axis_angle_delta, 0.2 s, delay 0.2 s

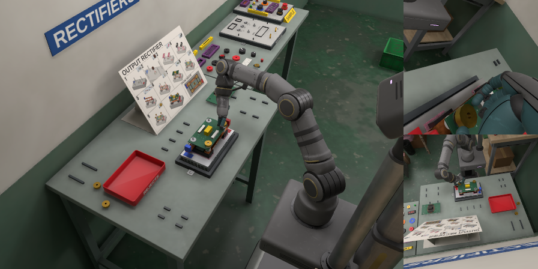R 475 -115 106, 2 -3 -100, -30 95 -3, 20, tips 13 17 90, 14 62 91, 5 37 62. Base. Camera 65 777 1032, 35 -62 -71, -87 -49 0

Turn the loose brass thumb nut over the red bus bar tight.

position: -0.1 0.1 -0.2; rotation: -0.08 -0.06 1.00 51.7; gripper: 2.1; thumb: 0.0 0.0 0.0; index: 0.0 0.1 0.0; middle: 0.0 0.0 0.0
base: 0.0 0.0 0.0
